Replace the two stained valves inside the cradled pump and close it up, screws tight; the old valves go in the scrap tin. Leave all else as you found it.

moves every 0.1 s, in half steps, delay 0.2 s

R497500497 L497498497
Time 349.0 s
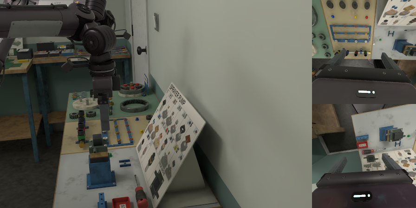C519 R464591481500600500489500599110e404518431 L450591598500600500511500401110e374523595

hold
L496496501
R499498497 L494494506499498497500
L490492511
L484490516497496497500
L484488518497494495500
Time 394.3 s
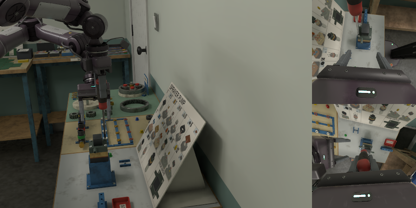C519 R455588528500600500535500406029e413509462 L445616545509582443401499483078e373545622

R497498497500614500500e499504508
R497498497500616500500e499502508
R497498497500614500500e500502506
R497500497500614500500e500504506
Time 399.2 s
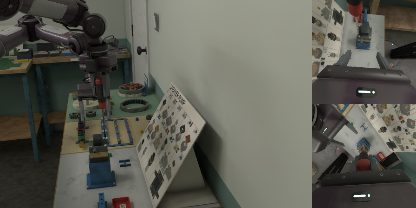C519 R454588528501600500584499446029e411507462 L445616545509582443401499483078e373544622

R497498497500616500500e499504508
R497498497500616500500e499504508
R497498497500614500500e502504507
R497500497500614500500e502506507
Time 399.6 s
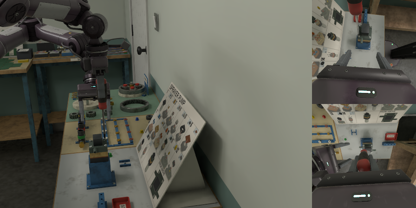C519 R454588528500600500513500401029e413509462 L445616545509582443401499483078e373545622

R499500497500616500500e500504506
R499500497500616500500e498502508
R497498497500614500500e498502506
R497498497500614500500e500504506
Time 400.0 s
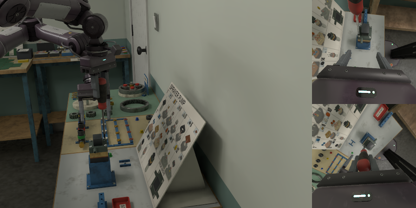C519 R454588528500600500441500419029e413510462 L445616545509582443401499483078e373545622

R497498497500616500500e500504506
R497498497500616500500e501502504
R497498497500614500500e501502504
R499498497500614500500
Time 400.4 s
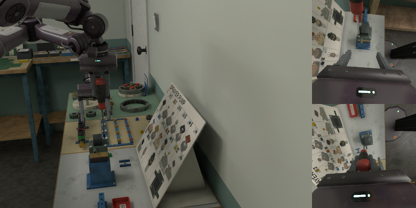C519 R454588528499600500400499504029e413509462 L445616545509582443401499483078e373545622

R497500497500608500500
R497506497500566500500
R497512497500514500500
R497508497500456500500
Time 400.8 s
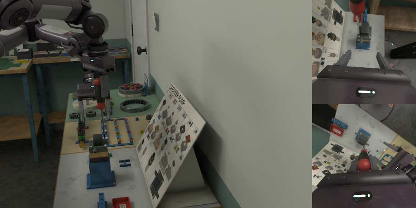C519 R454588528500600500437500578029e416512462 L445616545509582443401499483078e373545622

R497506497500408500500e482484509
R497506497500388500500
R497506497500382500500
R497506497498382499500e473480512
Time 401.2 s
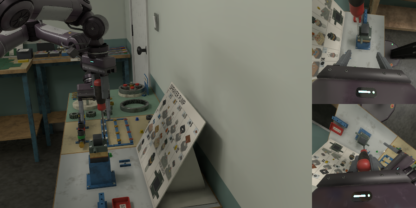C519 R455589528499600500420499560029e415511462 L445616545509582443401499483078e373544622

R497506497498382499500
R497506497500382500500
R497506495500382500500
R497506495498382499500
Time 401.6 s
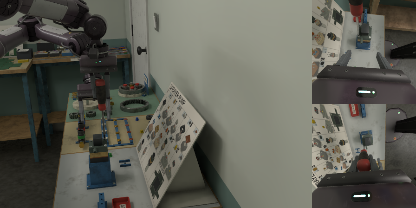C519 R455589528500600500402500478029e409506463 L445616545509582443401499483078e373545622

R497506495498382499500
R497506495499382497500e489496507
R497506495499382497500e501502504
R499506496498382499500e503504505
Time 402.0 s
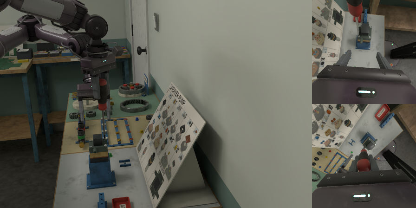C519 R455589528500600500445500417029e404502464 L445616545509582443401499483078e373545622

R499506496500382500500e503504505
R499506496500382500500e501502504
R497506495501384498500e503502505
R497506497499382497500e505504504
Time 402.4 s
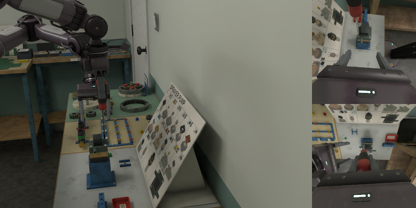C519 R454589528500600500529500404029e404502464 L445616545509582443401499483078e373545622

R499506497499382497500e503506505
R499506496500384500500e503506503
R499506496500382500500e501504503
R499506496500382500500e503502503
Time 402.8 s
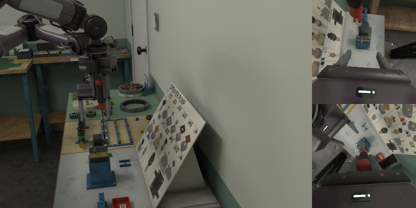C519 R454589528500600500596500471029e403501464 L445616545509582443401499483078e373545622

R499506497501390498500e503504503
R497500497501430498500
R499492497501482498500
R499492497500542500500
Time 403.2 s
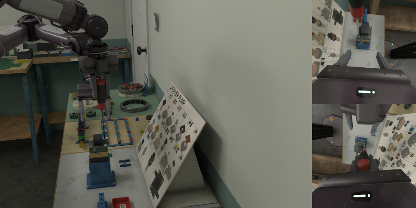C519 R454589528500600501590500544029e403501464 L445616545509582443401499483078e373545622

R499494497500590500500
R497498497500610500500
R497498497501614498500
R497498497501614498500
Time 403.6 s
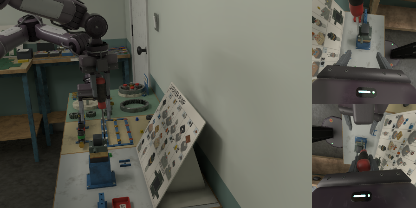C519 R455588528500600500592500540029e405502463 L445616545509582443401499483078e373545622

R497498497500614500500
R497498497500614500500
R497498497500614500500e519522506
R497500497500614500500e510512507
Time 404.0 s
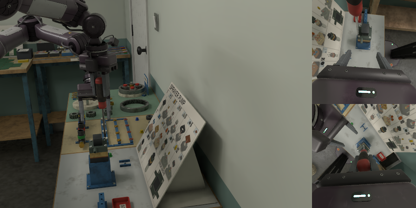C519 R454588528501600500590499456029e410507462 L445616545509582443401499483078e373545622

R497500497500616500500e502506507
R497498497500616500500e499504508
R497498497500614500500e499504508
R499498497500614500500e501506509
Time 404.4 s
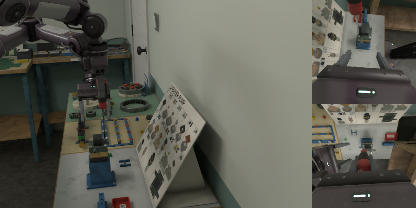C519 R454588528501600500513499401029e413509462 L445616545509582443401499483078e373545622

R499500497500614500500e501506509
R497498497500616500500e501504504
R497498497500616500500e501504504
R497498497500614500500e498502506
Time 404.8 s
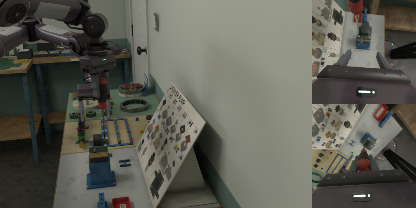C519 R455588528500600499433499426029e413510463 L445616545509582443401499483078e373545622

R497500497500614500500e498500506
R497500497500616500500e499502504
R497498497500616500500e501504503
R497498497500614500500e503506503
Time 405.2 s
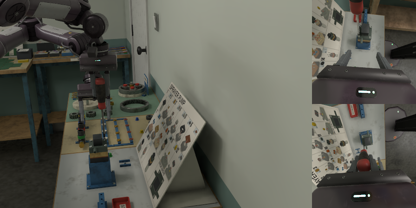C519 R454588528499600500400499493029e413509463 L445616545509582443401499483078e373544622

R499498497501606498500e505506504
R499498497500566500500
R497498497500524500500
hold
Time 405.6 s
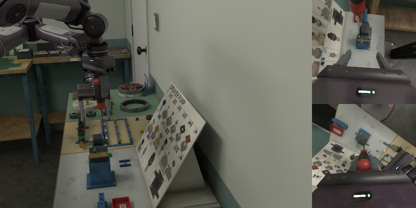C519 R454588528500600500437500577029e413510462 L445616545509582443401499483078e373545622

hold
R497506497
R497512497502492501500
R499508497500452500500
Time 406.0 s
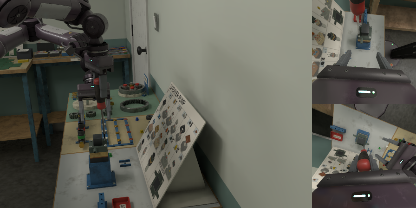C519 R454588528500600500445500584029e414510462 L445616545509582443401499483078e373544622

R497506497500406500500e479484512
R497506497500384500500
R497506497500380500500
R497506497500380500500
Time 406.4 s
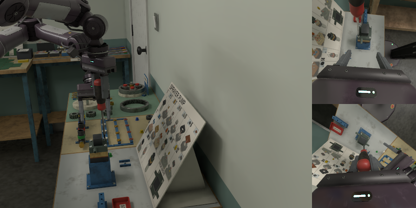C519 R454589528499600500420499559029e412508462 L445616545509582443401499483078e373545622

R497506497500380500500e472480514
R497506497498380499500
R497506497498380499500
R497506495500380500500e496500507
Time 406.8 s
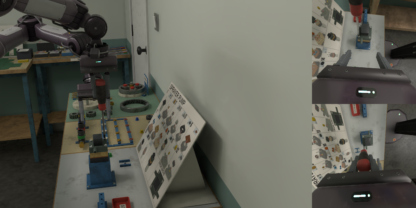C519 R455589528499600500403500474029e406503464 L445616545509582443401499483078e373544622

R497506495500380500500e508508501
R497506495500380500500e508508502
R497506495500380500500e503504505
R497506495498380499500e503504505
